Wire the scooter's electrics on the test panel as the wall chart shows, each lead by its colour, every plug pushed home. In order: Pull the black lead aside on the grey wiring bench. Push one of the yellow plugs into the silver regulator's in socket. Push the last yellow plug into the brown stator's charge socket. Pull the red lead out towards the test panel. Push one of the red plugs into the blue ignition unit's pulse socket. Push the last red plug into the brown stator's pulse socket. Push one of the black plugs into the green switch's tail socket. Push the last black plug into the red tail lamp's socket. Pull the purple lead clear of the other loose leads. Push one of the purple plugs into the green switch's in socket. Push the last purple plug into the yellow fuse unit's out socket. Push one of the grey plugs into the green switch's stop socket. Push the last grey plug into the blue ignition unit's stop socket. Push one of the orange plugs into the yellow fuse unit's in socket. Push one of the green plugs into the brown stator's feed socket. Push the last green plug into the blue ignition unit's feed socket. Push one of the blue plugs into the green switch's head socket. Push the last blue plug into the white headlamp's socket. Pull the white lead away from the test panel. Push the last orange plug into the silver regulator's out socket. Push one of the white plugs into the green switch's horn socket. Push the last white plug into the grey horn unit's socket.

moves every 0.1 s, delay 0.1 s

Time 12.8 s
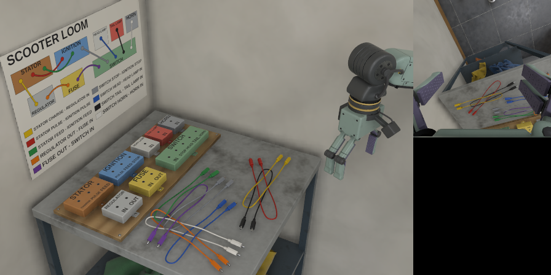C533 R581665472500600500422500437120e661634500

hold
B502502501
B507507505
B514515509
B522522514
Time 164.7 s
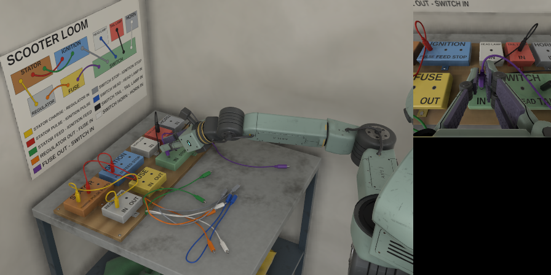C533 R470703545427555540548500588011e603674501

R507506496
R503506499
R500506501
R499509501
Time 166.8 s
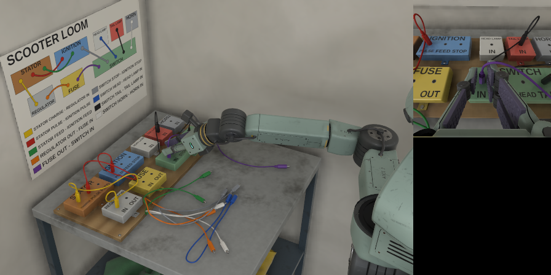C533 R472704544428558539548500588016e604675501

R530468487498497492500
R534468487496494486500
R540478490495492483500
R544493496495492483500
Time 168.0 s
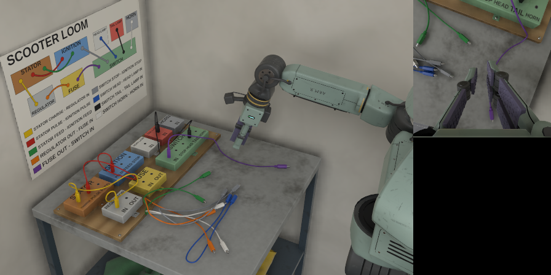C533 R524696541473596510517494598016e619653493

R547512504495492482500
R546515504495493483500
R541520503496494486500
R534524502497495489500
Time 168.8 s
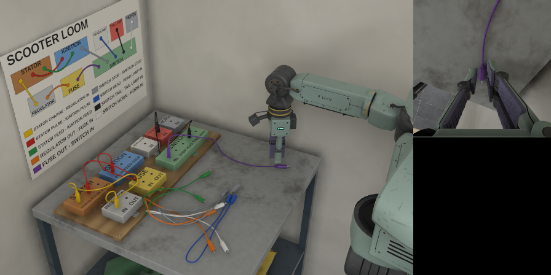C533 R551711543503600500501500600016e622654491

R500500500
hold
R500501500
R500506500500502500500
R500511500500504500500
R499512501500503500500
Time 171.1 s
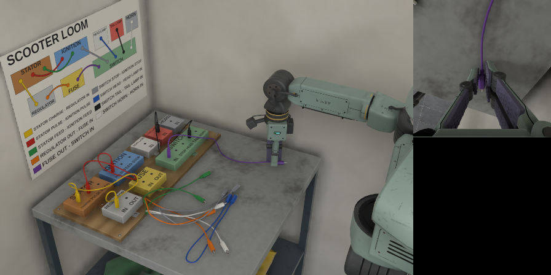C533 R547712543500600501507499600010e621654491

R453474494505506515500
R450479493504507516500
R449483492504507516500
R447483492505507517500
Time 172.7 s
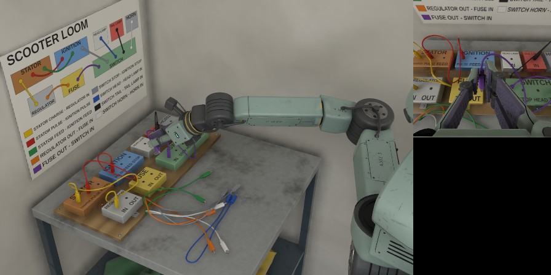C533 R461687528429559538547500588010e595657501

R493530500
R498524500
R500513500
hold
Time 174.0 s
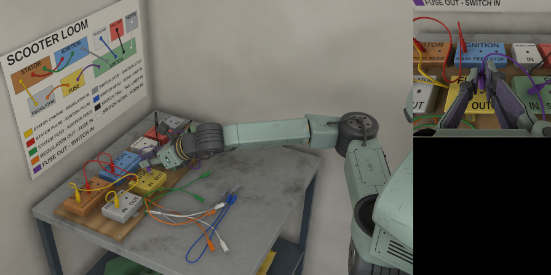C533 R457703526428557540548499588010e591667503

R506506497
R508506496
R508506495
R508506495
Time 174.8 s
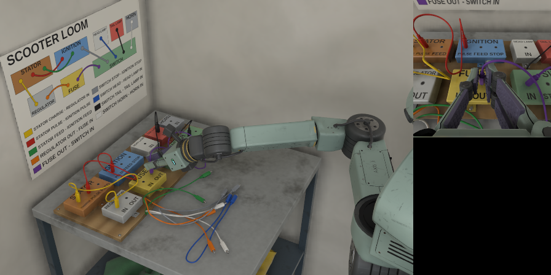C533 R461703524427556540548500588010e596668502

R499510501
R499513501
R499515501
R499514501
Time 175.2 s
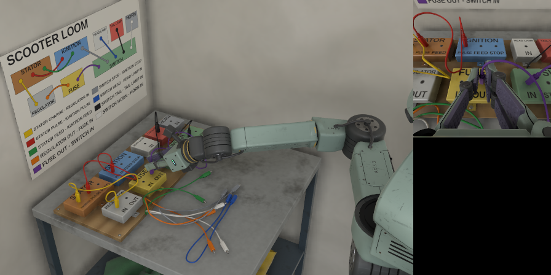C533 R461704524428556540548500588010e596669502

R500514501
R500516501
hold
hold
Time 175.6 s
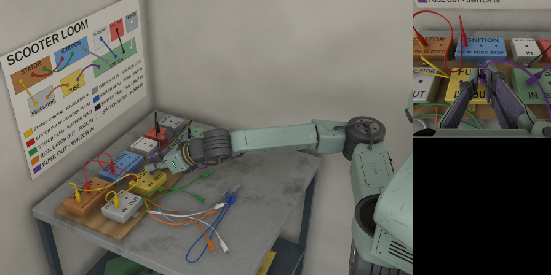C533 R461705524427555540548500588010e596670503

hold
R500507500
R500502500498501497510
R500500500499501498507
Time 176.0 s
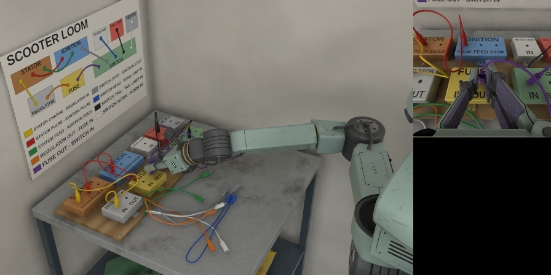C533 R461705524427556540548500588010e596670503

R500500500499500499500
hold
hold
hold
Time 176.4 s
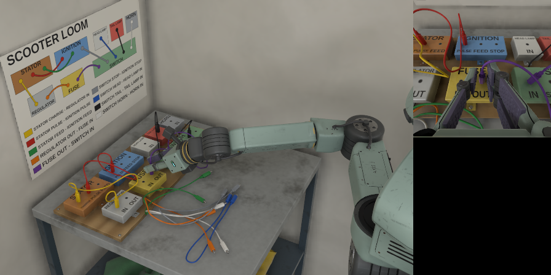C533 R461705524428557539548500588017e595669503

R510490495501497498500e509484496
R519480491502493495500e517473493
R521475490503487490500
R520477491504481486500
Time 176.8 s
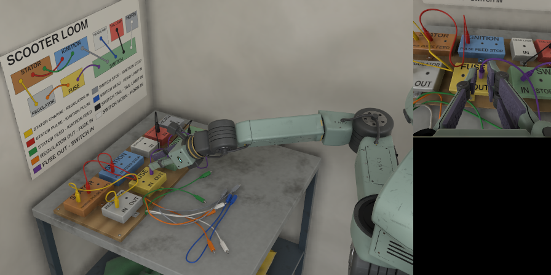C533 R466699522429560536542496591017e599663501

R520480492505478485500
R520483492505477485500
R522490492505477485500
R523497492504477485500
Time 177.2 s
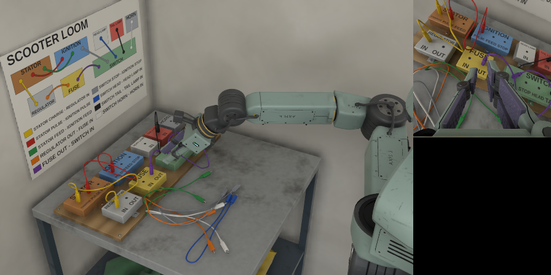C533 R475691518435573519508482598017e604652497

R523502494504478484500
R523506495505478484500
R522507494505478484500
R522508494505478484500
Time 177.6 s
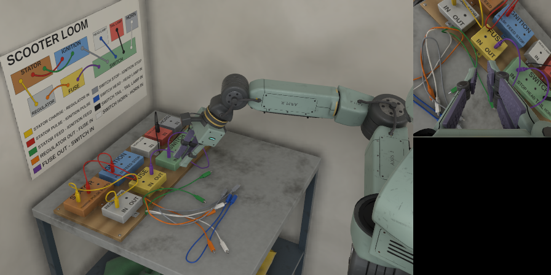C533 R485692516449586506472477593017e605651497

R522509495505477484500
R522510495505478485500
R523510494505478484500
R523511494505478484500
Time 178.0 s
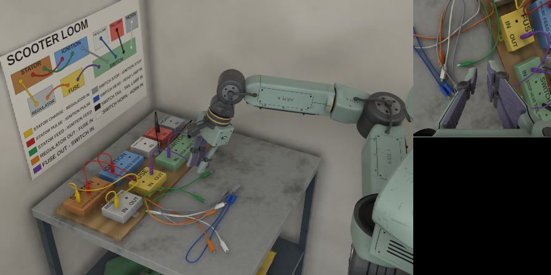C533 R495696514469595499438480576017e602650497

R522512494505478484500
R522515494505478484500
R520520494505479485500
R518523494504482487500
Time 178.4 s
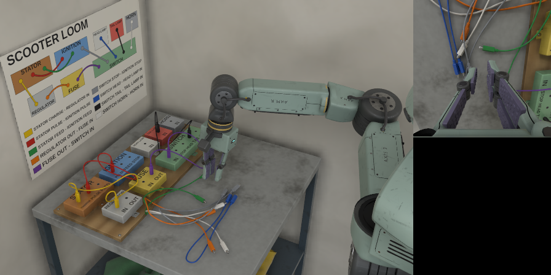C533 R504702511492600501414493550017e599648497

R512523496502489492500
R506520498
R502512500
R501504500
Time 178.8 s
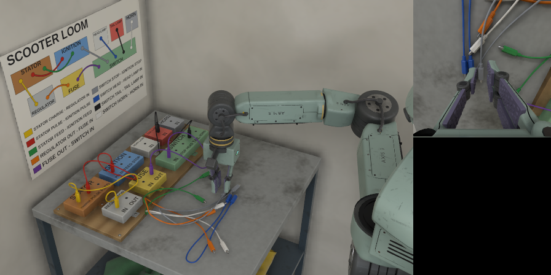C533 R509711510501600503407500537017e598650498

hold
hold
R498505500500499500500
R498510500
R498512500
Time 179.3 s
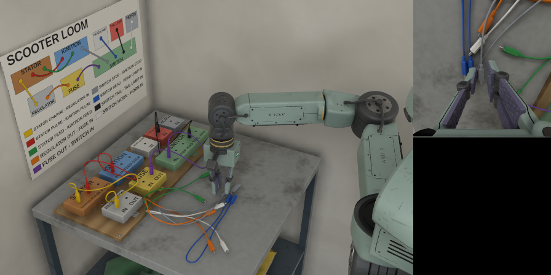C533 R509712510501600503407500537017e598650498

R499511500
R500509500
R500506500
R500503500
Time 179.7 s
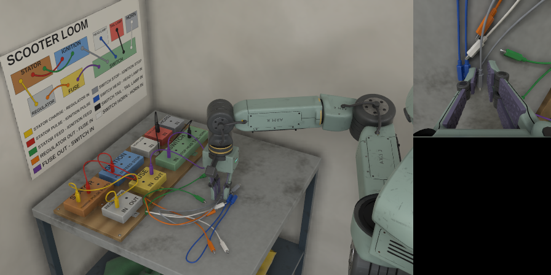C533 R508717510501600503407500537017e597653499

hold
R500502500500500500483
hold
hold
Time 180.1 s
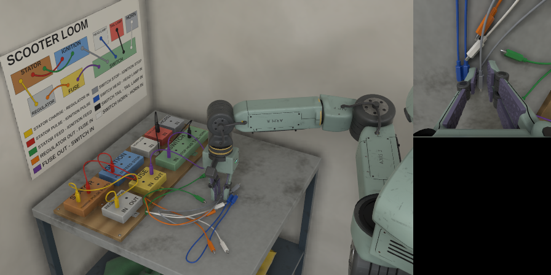C533 R508717510501600503407500537015e597653499

hold
hold
hold
hold
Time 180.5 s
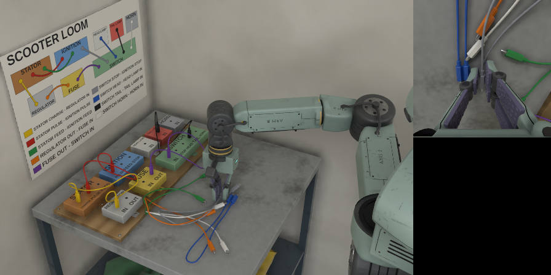C533 R508717510501600503407500537011e597653499

hold
R495487505498505504500
R490473510496510508500
R485466516494515512500
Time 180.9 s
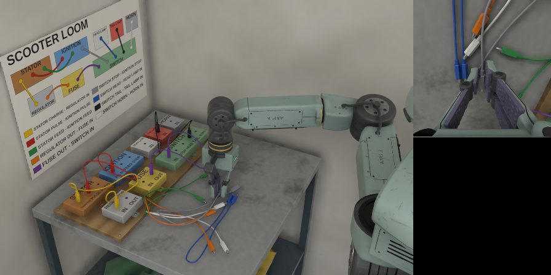C533 R507714511498600501409498541010e598652499

R480467521492519515500
R478472524491520516500
R477476525491520516500
R477478526492521516500
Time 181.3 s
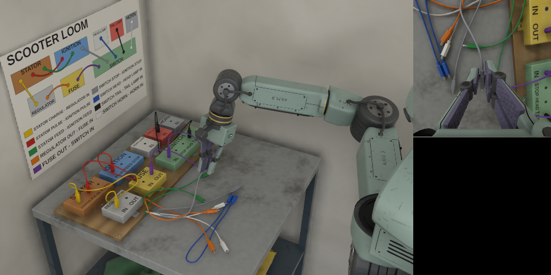C533 R498700520476597492426486566010e599654499

R479481526492521515500
R479482526492521516500
R479483526492520516500
R480483528492521516500
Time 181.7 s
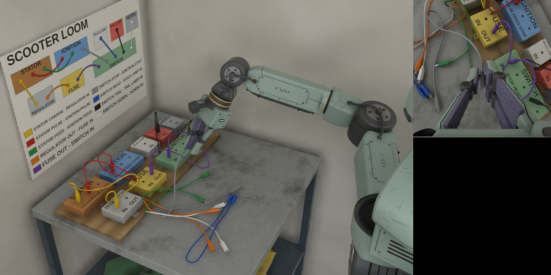C533 R488692531452587492454483587010e598658500

R481485527492520516500
R480488528492520516500
R479492529492521516500
R479500529492521516500
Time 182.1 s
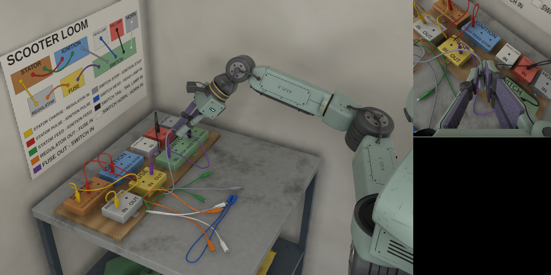C533 R480685544431573499486489598010e598663501

R482510527493520516500
R487523520494516512500
R493532511497509507500
R497531505499504503500
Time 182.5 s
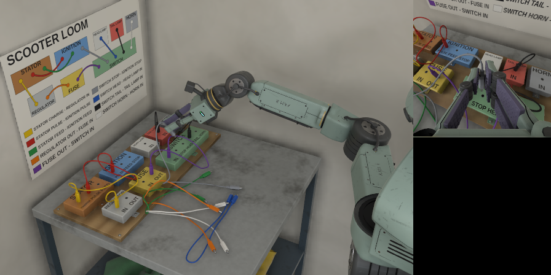C533 R473692554420559511513499599010e598671502

R499524501
R500513499
hold
R500501500500500500500
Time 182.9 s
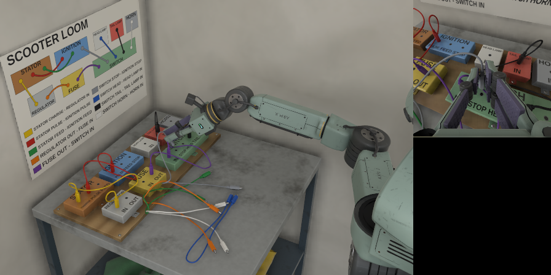C533 R472700555419557513515500599010e599676502

hold
R501501499
R504500497
R508499494
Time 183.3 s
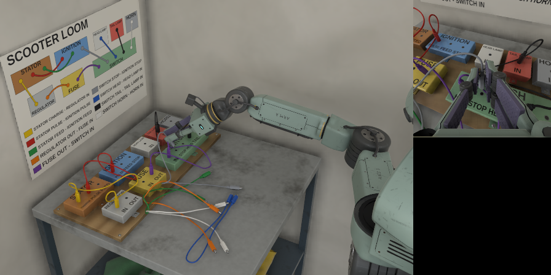C533 R472700554419557513515500599010e600677502

R511498491
R512499490
R511499491
R508499493
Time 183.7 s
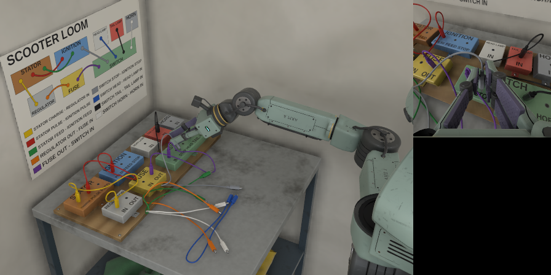C533 R477700551419557513516500599010e605676501

hold
R501500499
hold
hold
R498503504
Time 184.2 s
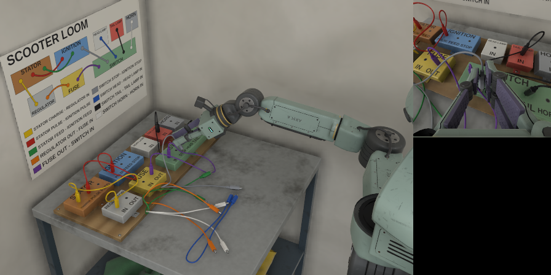C533 R479699549419557513515500599010e608676500

R496505508
R491505509
R488503508
R488501507
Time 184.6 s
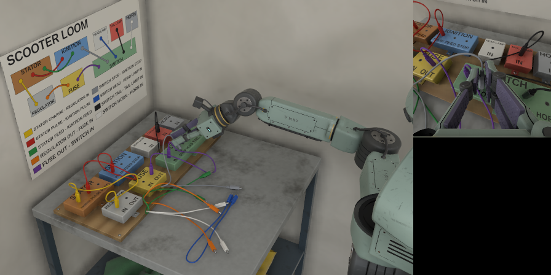C533 R477701552419557512515500599010e605677501

R490500506
R494500504
R498500501
hold
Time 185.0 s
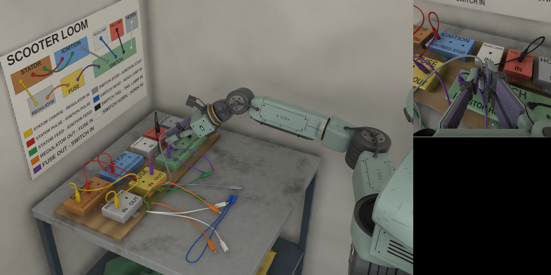C533 R472701554419557512515500599010e600677502

R500500500
R500497500
R501484500500502500500
R504470499500505500500
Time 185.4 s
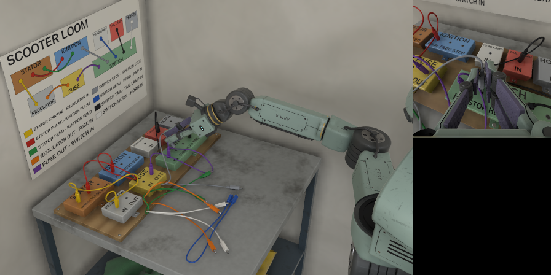C533 R472701554419557512515500599010e600677502

R514463493500511500500
R525466488500516500500
R535484482500517500500
R538505481500516500500
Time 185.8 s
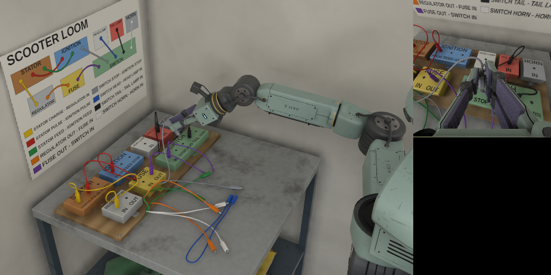C533 R478687552422557525531500595010e608662499

R526524487499512500500e523476483
R510533494499507500500e508494494
R501531499
R499523501
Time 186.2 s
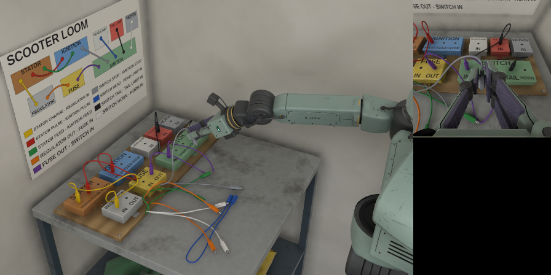C533 R490694546428557539547500588010e619652492

R499511500
hold
R500500500500501499500
hold
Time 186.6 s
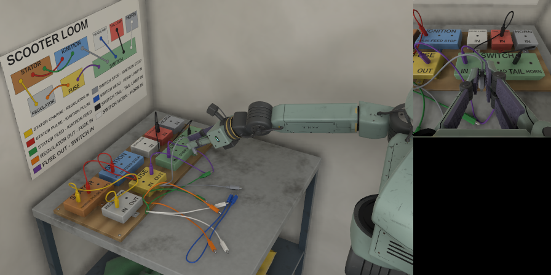C533 R489701546428557539548500588010e618655493

R500500500500500500500
hold
hold
R496486502
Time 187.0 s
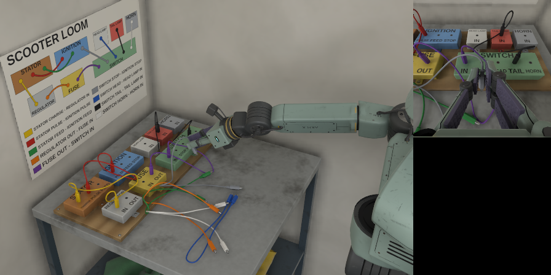C533 R489701546428557540548500588010e618655493

R490473506
R477473513
R465483520
R458492524
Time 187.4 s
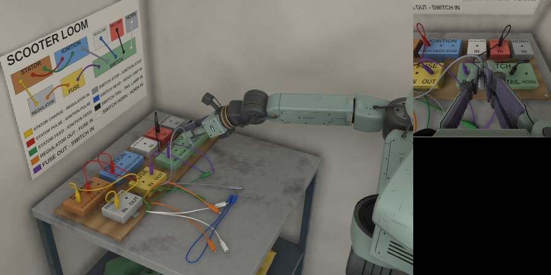C533 R484692549428558539548500588010e613652494

R460500523
R478513513
R499525501
R509525496
